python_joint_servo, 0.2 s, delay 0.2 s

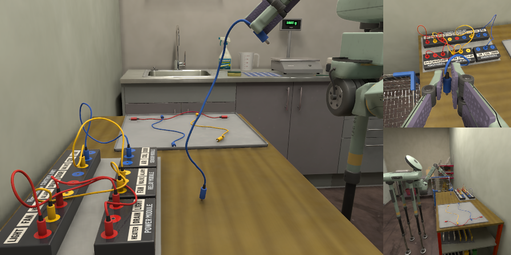R joints -94 97 36 92 75 99 1, 601 327 377, 69 -12 -72, -18 -98 0, 13. Torso joints 611. Base. Camera 768 894 357, -9 -96 -27, -100 9 0
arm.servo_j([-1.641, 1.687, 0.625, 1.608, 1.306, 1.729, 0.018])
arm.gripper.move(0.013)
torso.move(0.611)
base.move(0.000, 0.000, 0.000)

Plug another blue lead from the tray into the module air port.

arm.servo_j([-1.681, 1.578, 0.715, 1.604, 1.442, 1.650, 0.079])
arm.gripper.move(0.011)
